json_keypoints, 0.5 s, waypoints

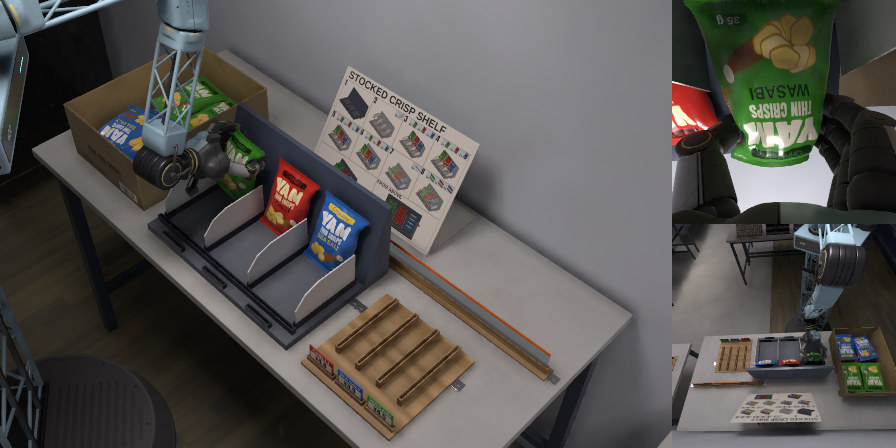R 580 297 134, 68 59 -44, -58 80 17, 78, tips 0 -53 176, 30 48 179, 0 48 178, -30 47 178. Base. Camera 553 -1256 1472, 11 69 -72, 99 -16 0
{"arm": {"points": [498.4, 226.0, 186.4, 608.1, 257.9, 125.3, 551.3, 335.6, 142.1], "thumb": [0.0, -53.2, 176.1], "index": [30.3, 47.8, 178.5], "middle": [0.0, 47.8, 178.3], "ring": [-30.3, 47.1, 178.1]}, "base": [0.0, 0.0, 0.000]}

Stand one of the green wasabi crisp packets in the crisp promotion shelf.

{"arm": {"points": [501.8, 227.3, 177.0, 610.3, 263.1, 116.8, 552.7, 337.5, 132.8], "thumb": [0.0, -51.8, 176.3], "index": [30.3, 46.3, 178.4], "middle": [0.0, 47.0, 178.2], "ring": [-30.3, 47.0, 178.1]}, "base": [-0.1, 0.0, 0.000]}
